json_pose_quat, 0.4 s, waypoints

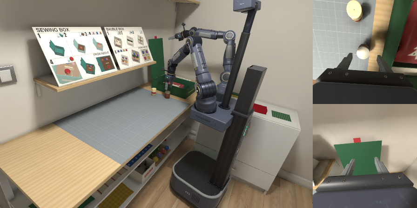R 678 -199 490, 92 12 -38, 13 -99 0, 59. L 482 30 104, 4 1 -100, 13 -99 0, 75. Base. Camera -371 1301 684, 54 -71 -45, -76 -64 9
{"right": {"position": [0.678, -0.199, 0.490], "rotation": [0.036, -0.829, -0.057, -0.556], "gripper": 0.059}, "left": {"position": [0.482, 0.030, 0.104], "rotation": [0.002, -0.998, -0.066, -0.020], "gripper": 0.075}, "base": [0.000, 0.000, 0.000]}

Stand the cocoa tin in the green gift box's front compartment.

{"left": {"position": [0.483, 0.034, 0.071], "rotation": [0.002, -0.998, -0.066, -0.005]}}
